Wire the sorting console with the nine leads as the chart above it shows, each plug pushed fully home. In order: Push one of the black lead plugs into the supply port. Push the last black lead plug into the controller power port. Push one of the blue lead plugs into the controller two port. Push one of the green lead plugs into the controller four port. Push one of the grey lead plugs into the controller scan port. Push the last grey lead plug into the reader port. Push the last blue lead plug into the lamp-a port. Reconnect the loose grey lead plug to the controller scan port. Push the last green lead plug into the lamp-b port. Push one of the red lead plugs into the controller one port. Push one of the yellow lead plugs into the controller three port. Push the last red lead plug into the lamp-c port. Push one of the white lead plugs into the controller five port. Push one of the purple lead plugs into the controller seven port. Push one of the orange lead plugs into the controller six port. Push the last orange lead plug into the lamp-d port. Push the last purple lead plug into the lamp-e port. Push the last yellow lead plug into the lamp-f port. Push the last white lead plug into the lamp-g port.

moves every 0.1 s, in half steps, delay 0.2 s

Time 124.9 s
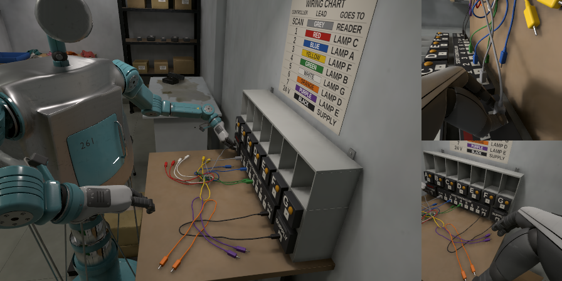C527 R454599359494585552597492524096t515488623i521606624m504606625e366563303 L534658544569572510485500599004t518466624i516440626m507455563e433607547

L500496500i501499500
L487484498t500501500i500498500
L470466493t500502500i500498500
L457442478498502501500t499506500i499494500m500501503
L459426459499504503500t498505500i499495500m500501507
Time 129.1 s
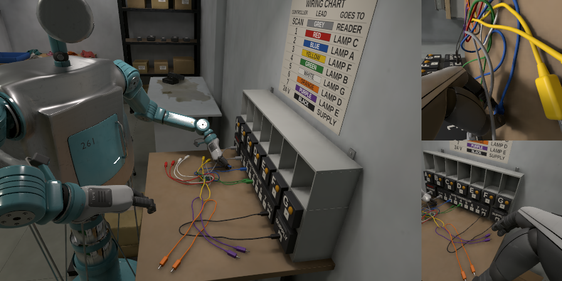C527 R454599359494585552597492524096t515488623i521606624m504606625e366564303 L525669516567574504494500600001t515465624i516441625m506457573e427612544

Lm500500497
Li502513496m500500497
hold
Lm500500497
hold
hold
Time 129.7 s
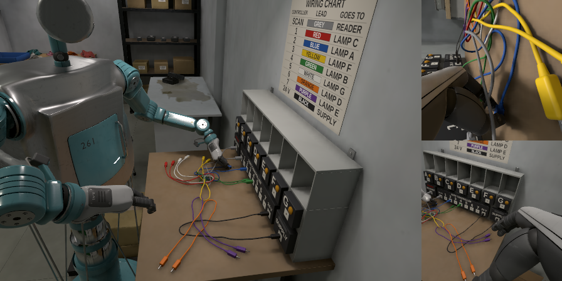C527 R454599359494585552597492524096t515488623i521606624m504606625e366564303 L525669516567574504494500600000t515464624i516442626m507456568e427612544

L479496501t502483494i503516494m500500497
L458490499i503517493
L444466497t502482494
L449436498m500499498
L469408502500496500500e460456532
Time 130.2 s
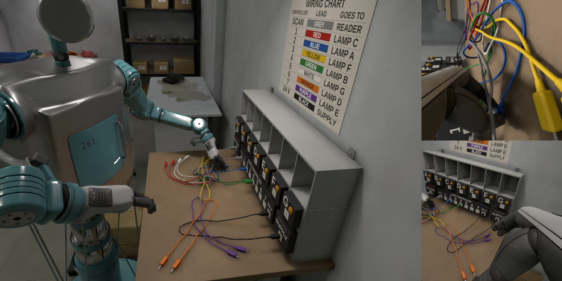C527 R454599359494585552597492524096t515488623i521606624m504606625e366564303 L520668516567574504494500600000t515464624i516442625m507456564e422611545

L492392507499490498500
L504386520501478496500
L507390534501468491500
L509402554503456489500
L512416574504448486500
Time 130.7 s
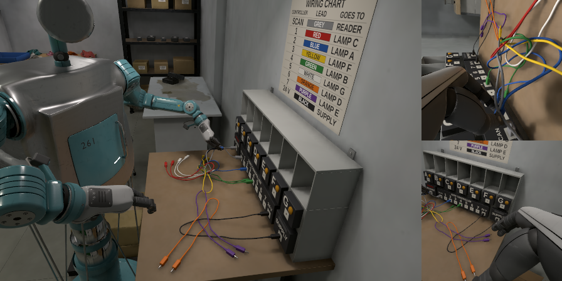C527 R454600359494585552597493524096t515488623i521606624m504606625e366564303 L515642519567573512483500599001t515465625i516442625m507455563e412601553

L516448585506444485500
L521474590508446487500
L520494586507450489500t501481493
L515506577508458491500
L511516559506468494500e509534470
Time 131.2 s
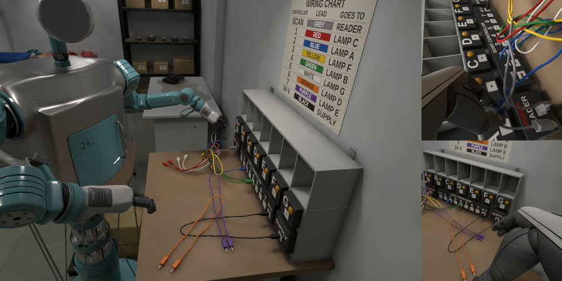C527 R454599359494585552597492524096t515488623i521606624m504606625e366564303 L519627540562564546441500581001t516465625i516443625m507455563e406605548

L509518541505480496500
L509514520500500500500
L509508501497520505500
L509506491495538510500
L510506486494548515500
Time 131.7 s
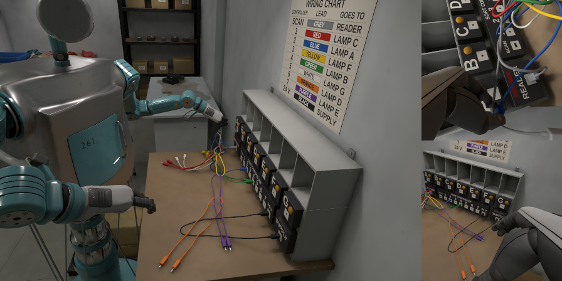C527 R454599359494585552597492524096t515488623i521606624m504606625e366563303 L521630552556561557429500570001t516465625i516442625m507455563e408611543

L512508485492554515500
L514506485491554516500
L515504487492546513500
L513502487492540509500
L508502491494530506500
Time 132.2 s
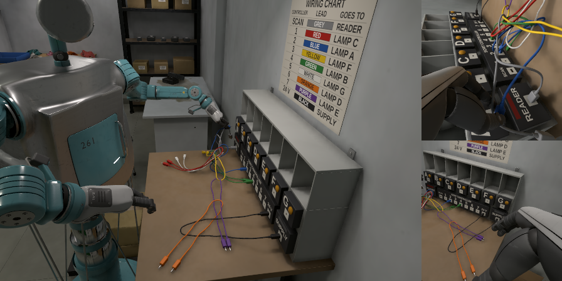C527 R454599359494585552597492524096t515488623i521606624m504606625e366563303 L524632548566571526466498594001t516465625i516442625m507455563e415594557

L506500494496520506500
hold
L501500497
hold
L500500500500502500500
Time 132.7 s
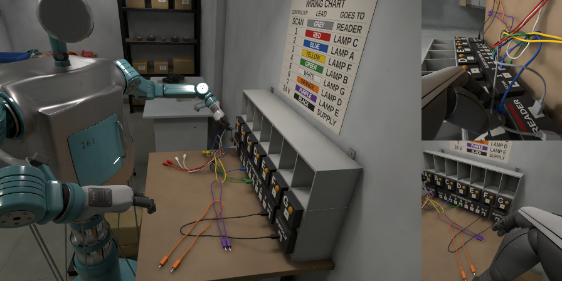C527 R454599359494585552597492524096t515488623i521606624m504606625e366563303 L526632545566575510484501599001t516465625i516442625m507455563e424592558

hold
L500500500
hold
hold
hold
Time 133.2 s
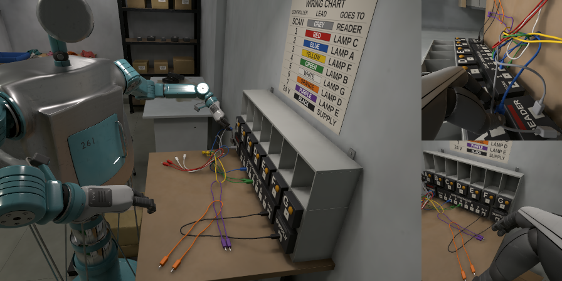C527 R454599359494585552597492524096t515488623i521606624m504606625e366563303 L526632545566575509485500599001t516465625i516442625m507455563e424592558

hold
hold
hold
L506500500501496502500
L515500501501494502500
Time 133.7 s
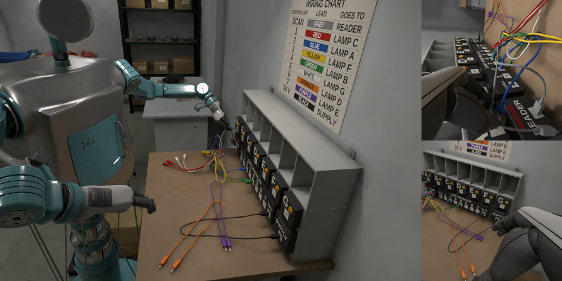C527 R454599359494585552597492524096t515488623i521606624m504606625e366563303 L526632545566575509485500599001t516465625i516442625m507455563e424592558

L517500501
L513500502
L511500501
L509500501
L506500500
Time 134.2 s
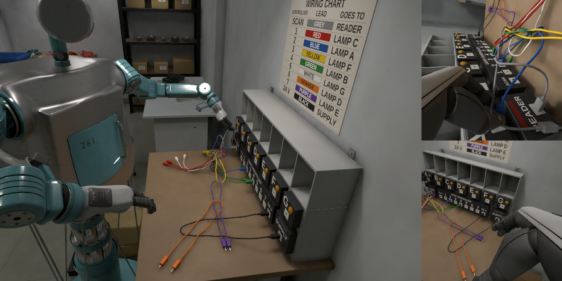C527 R454599359494585552597492524096t515488623i521606624m504606625e366563303 L529633545565575511483500598001t516465625i516442625m507455563e426591558

hold
hold
hold
hold
hold
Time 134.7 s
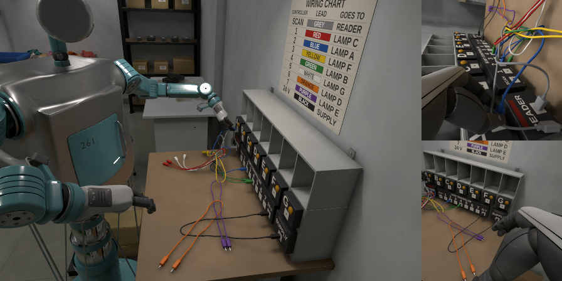C527 R454599359494585552597492524096t515488623i521606624m504606625e366563303 L530633545565575511483500598001t516464625i516442625m507455563e427591558

hold
L504500501t502473488i504525488m500500501
L507500502t504465483i507532483
L511500503t504465482i506533482
L516498505m500500499
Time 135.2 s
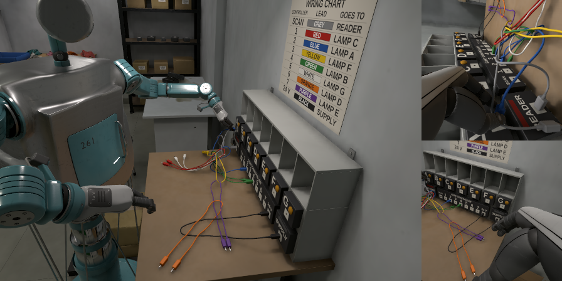C527 R454599359494585552597492524096t515488623i521606624m504606625e366563303 L530633545565575511483500598000t516464624i517442625m507455563e428591558

L520498508
L522498509
L524500509
L524500509
hold
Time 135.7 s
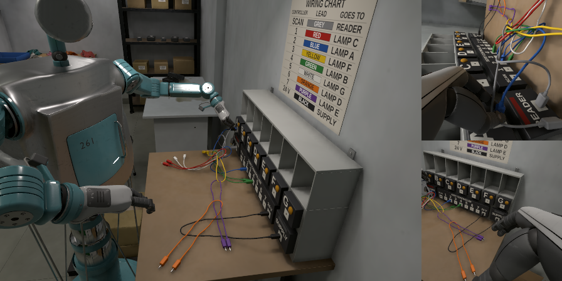C527 R454599359494585552597492524096t515488623i521606624m504606625e366563303 L533632546564576511483500599000t517463624i516442625m507455563e430590558

hold
hold
hold
L508500504t501467484
L500500500t500476489i504525488m500500502
L500500500t499494497i501508497m500501507
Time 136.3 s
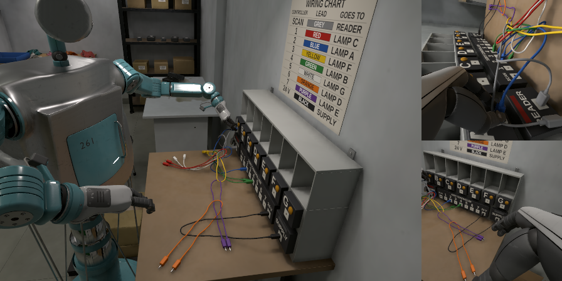C527 R454599359494585552597492524096t515488623i521606624m504606625e366563303 L533633546564576510484500599000t518463624i516442625m507455563e432590558

L500500500501500496500t498507500i499494500m500500507
L498502501503500478500t498509500i499492500m499501509
L494502500506502460500t497509500i498492500
L487504500508502449500t498507500i499496500
L487500498508502449500t499502500
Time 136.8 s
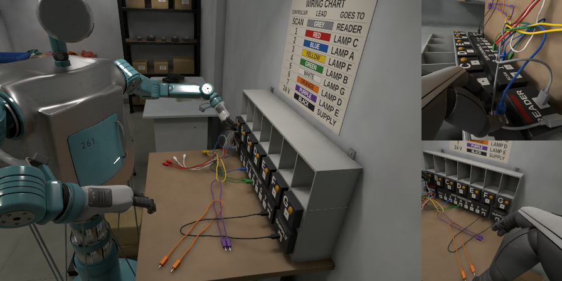C527 R454599359494585552597492524096t515488623i521606624m504606625e366563303 L533633546569571512483500599006t516468624i516438625m507456570e428593558

L480492496506500466500t500499500i500501500
L475482496
L476478497
L480480498
L489490497
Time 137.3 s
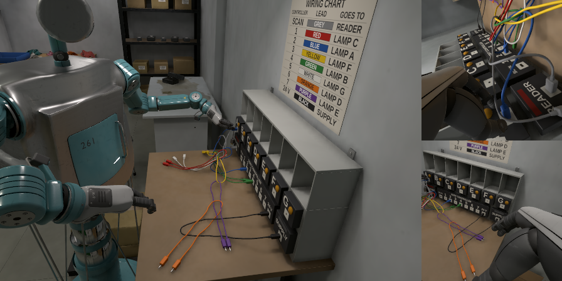C527 R454599359494585552597492524096t515488623i521606624m504606625e366563303 L529630546588544514484500599012t515473624i515435625m506457574e415606549

hold
hold
L500500500
hold
L495500510499508504500t500496500i500504500
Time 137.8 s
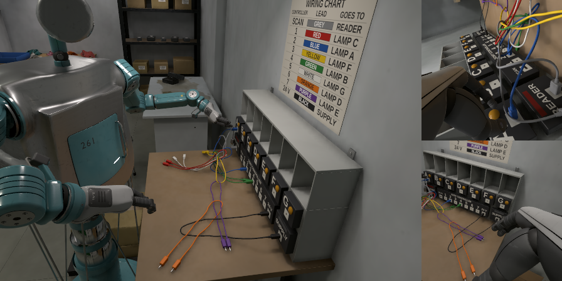C527 R454599359494585552597492524096t515488623i521606624m504606625e366563303 L527627545588544514484500599012t515472624i515435625m506457574e413605550

L490500528499524511500
L487500544501538516500
L485498551501544521500t501495499i501506498
L490506546501544523500t500500501i500501500
L502522531503544522500t500497499i500504499
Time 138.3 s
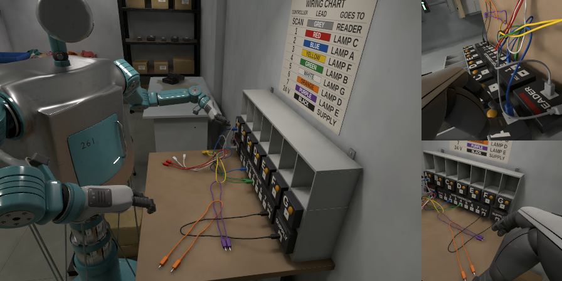C527 R454599359494585552597492524096t515488623i521606624m504606625e366563303 L525628550586550501499499600006t515469624i515438625m506457574e418601553

L514536516504540520500t501491497i501509497m500500497
L523540507506530517500t500501500i500498500m500500501
L527536499506518511500t500503501m500500501
L530534494i499493502
L530532490i499497501
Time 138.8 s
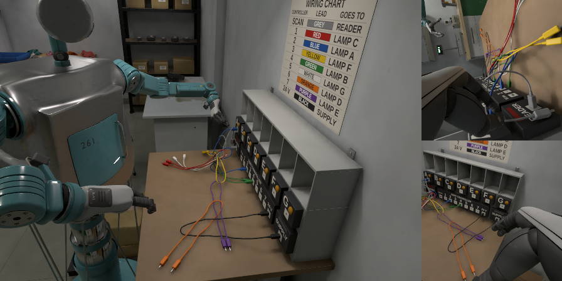C527 R454599359494585552597492524096t515488623i521606624m504606625e366563303 L525633556573564474533500594000t516462622i517446623m506457572e443588556

L526526489
L518516492
hold
L502502499
hold
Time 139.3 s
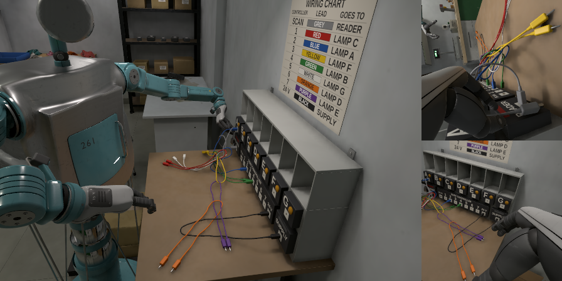C527 R454599359494585552597492524096t515488623i521606624m504606625e366563303 L532642554569566471538500592005t515467624i515439625m506457574e456589550

hold
Lt500498500i500501500
Lt500496500i501504500
hold
Lt500496500i500504500
Lt500497500i500504500
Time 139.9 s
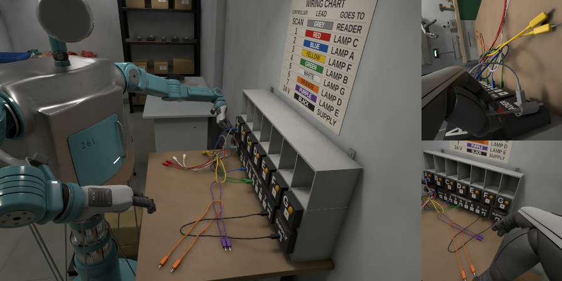C527 R454599359494585552597492524096t515488623i521606624m504606625e366563303 L532642554569566472538500592003t515466624i516440625m506457574e456589550

Lt500497500i500504500
Lt500497500i501504500
Lt500496500i501504500
Li501505500
Lt499495500i500505499
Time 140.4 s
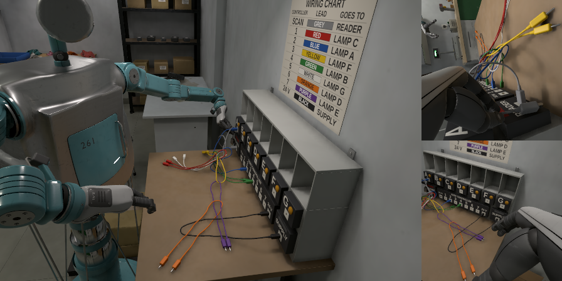C527 R454599359494585552597492524096t515488623i521606624m504606625e366563303 L532642553569566472538500592000t516462624i516446626m506457574e456589550

Lt500494499i501507498
Lt500493499
Lt500494498
Lt501488496i502510496m500500498
Lt501482493i502516493m500500497
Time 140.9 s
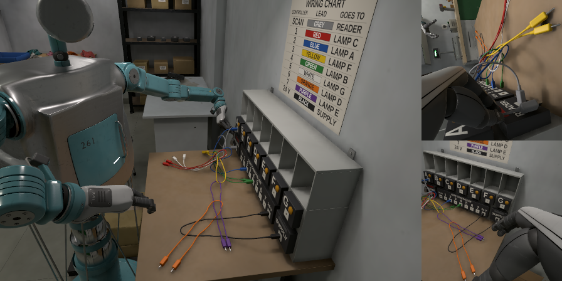C527 R454599359494585552597492524096t515488623i521606624m504606625e366563303 L532642553569566472538500592000t515460626i517449626m506457574e456589550

Lt502479492i503518492
Lt502480493m500500497
Lm500500497
Lm500500497
Lm501500497
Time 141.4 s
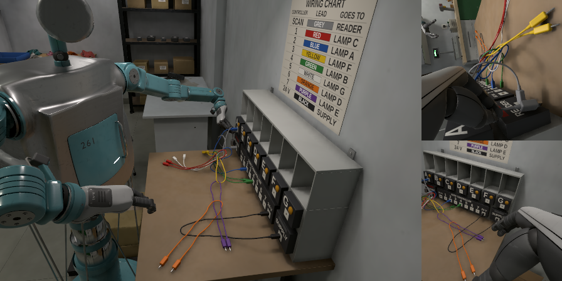C527 R454599359494585552597492524096t515488623i521606624m504606625e366563303 L532642553569567472538500592000t508455623i518455623m506457570e456589550

Lm501500497
Lm500500497
Lm500500497
Lm500500497
hold
Lm500499498
hold
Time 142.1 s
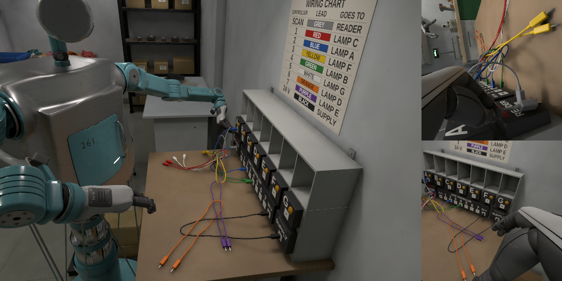C527 R454599359494585552597492524096t515488623i521606624m504606625e366563303 L532642553569567472538500592000t508454623i518455623m506456565e456589550

hold
hold
hold
hold
hold
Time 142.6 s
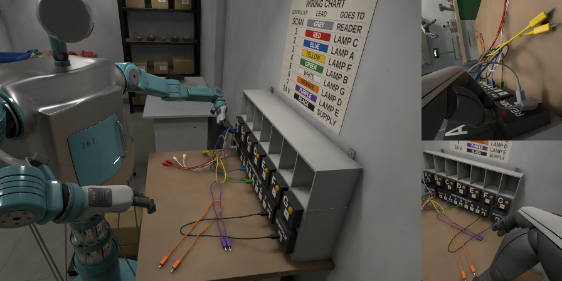C527 R454599359494585552597492524096t515488623i521606624m504606625e366563303 L532642553569567472538500592000t508454623i518455623m506455563e456589550

hold
hold
hold
hold
hold
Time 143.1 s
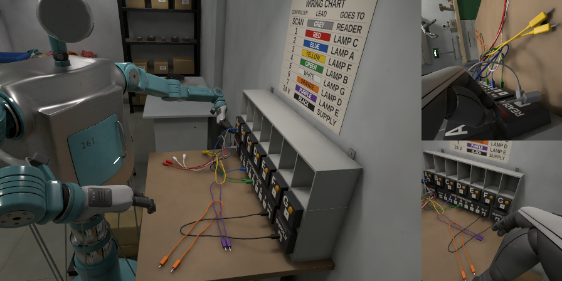C527 R454599359494585552597492524096t515488623i521606624m504606625e366563303 L532642553569567472538500592000t508454623i518455623m506455563e456589550

hold
hold
hold
hold
hold
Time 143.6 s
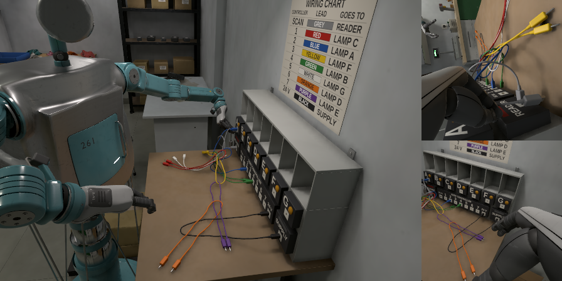C527 R454599359494585552597492524096t515488623i521606624m504606625e366563303 L532642553569567472538500592000t508454623i518455623m506455563e456589550

hold
hold
hold
hold
hold
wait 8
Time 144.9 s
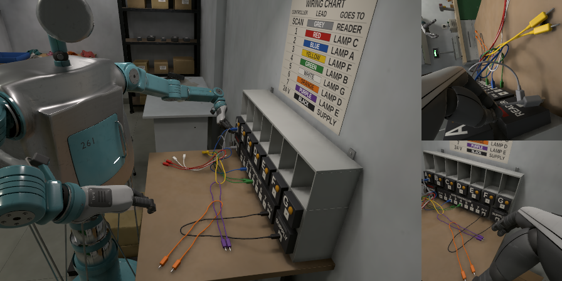C527 R454599359494585552597492524096t515488623i521606624m504606625e366563303 L532642553569567472538500592000t508454623i518455623m506455563e456589550

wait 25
L493496511
L487492523t508490497i501507497m500500501
L479488526t508504500i499494501m500501505
L478486522t507516501i498481502m500501509
L478486518t507519501i498479502m500500506
L481490513t506514501m500500506
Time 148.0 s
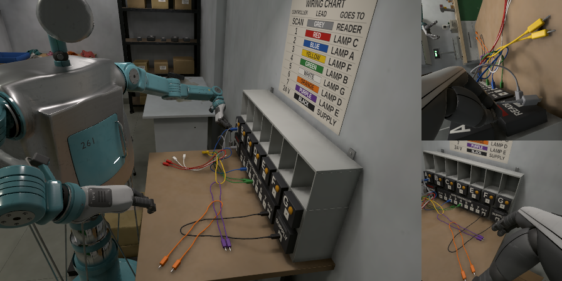C527 R454599359494585552597492524096t515488623i521606624m504606625e366563303 L530641556569566472538500592000t508455623i518454624m506455564e456588551

L487494506i499492500m500500502
Lm500500502
Lt500501500m500500501
hold
hold
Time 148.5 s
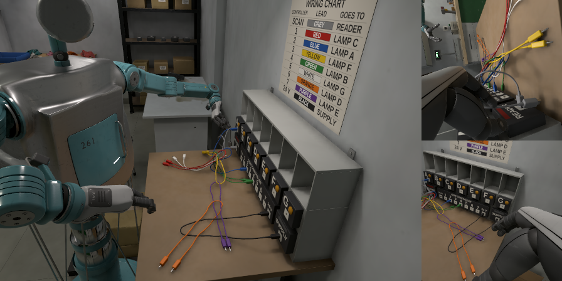C527 R454599359494585552597492524096t515488623i521606624m504606625e366563303 L526638560569567472538500592013t515473624i515433625m507456573e451587554

L498508488497502497500t500496500i500504500
L496516474496504493500t500495499i500504499
L498522469496506493500t500498500i500501500
L505524471497504492500t500499500i500501500
L518524477499502496500t501494499i501506499m500500499
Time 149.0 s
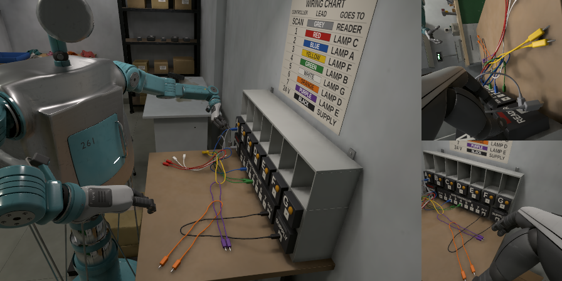C527 R454599359494585552597492524096t515488623i521606624m504606625e366563303 L525640557570564470539500592010t515471624i515435625m507456574e450588554

L524524484t500501500i500500501m500500501
L525522487t500495499i500504499m500500499
L520520489t499502501i499498501m500500501
L513510494
L506502498500500500500
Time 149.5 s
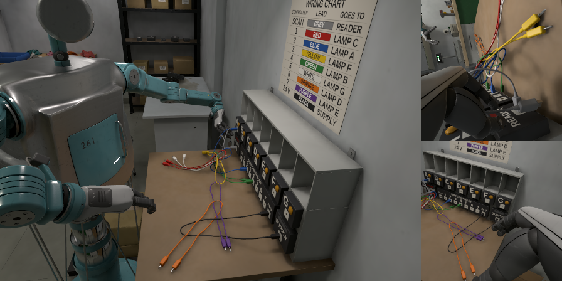C527 R454599359494585552597492524096t515488623i521606624m504606625e366563303 L530646551571562467541500591005t516467624i516439625m507456574e455592550

Lt500501500
hold
hold
hold
Lt500495500i501506500
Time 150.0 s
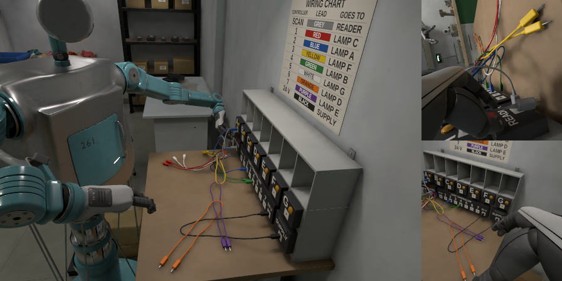C527 R454599359494585552597492524096t515488623i521606624m504606625e366563303 L531647551571562467541500591008t515469624i515437626m507456574e458592548

hold
Li501507500
Lt500496500i501507500
Lt500496500i501506500
Lt500496500i501507499
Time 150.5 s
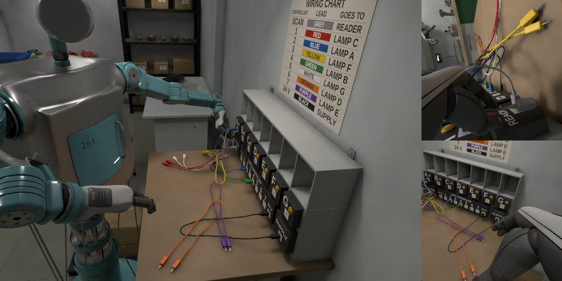C527 R454599359494585552597492524096t515488623i521606624m504606625e366563303 L531647551571562467541500591000t515464624i516443626m507456574e458592548

Lt500496500i501507498
Lt500495500
Lt500494500
Lt500493500
Lt500493499
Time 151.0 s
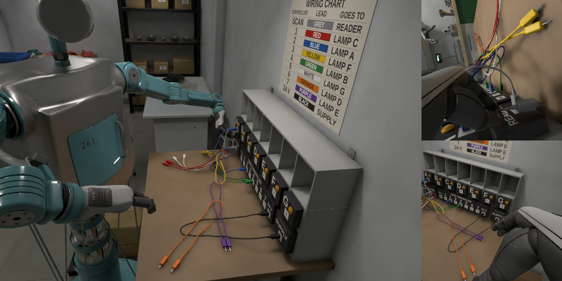C527 R454599359494585552597492524096t515488623i521606624m504606625e366563303 L531647551571562467541500591000t515461625i517450625m507456574e458592548

Lt501494498
Lt501489496i501510496m500500497
Lt501488496i502512496
Lm500500497
Lm500500497
